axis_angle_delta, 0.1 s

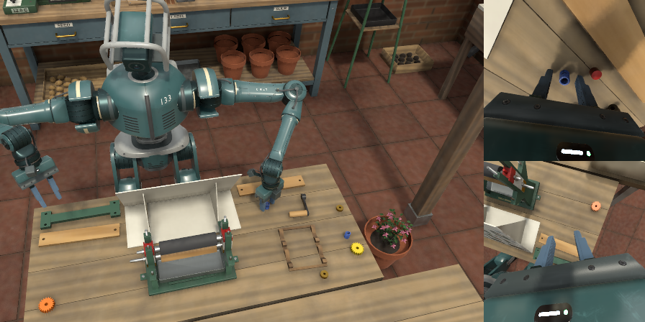R 384 -327 316, 37 21 -90, 49 -87 -1, 37. L 328 399 25, 0 0 -100, -50 87 0, 44. Base. Camera 1301 -16 1372, -66 20 -73, 24 97 5

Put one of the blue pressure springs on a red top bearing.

right position: 0.0 0.0 0.0
left position: 0.0 0.0 0.0; rotation: -0.43 0.08 0.90 0.6; gripper: 0.4
base: 0.0 0.0 0.0
